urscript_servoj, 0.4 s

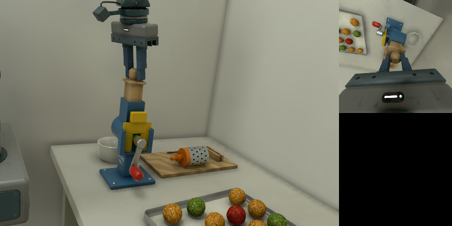R joints 34 -6 33 126 10 50 -27, 421 20 274, 16 7 -98, -35 94 1, 29. Torso joints 552. Camera 96 -673 374, 52 82 -24, 86 -50 12
servoj([0.5985, -0.0991, 0.5742, 2.2026, 0.1726, 0.8650, -0.4769])
rq_move(189)
set_torso([0.552])

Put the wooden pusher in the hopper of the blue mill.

servoj([0.5880, -0.0483, 0.5851, 2.2611, 0.1457, 0.7595, -0.4518])
rq_move(255)
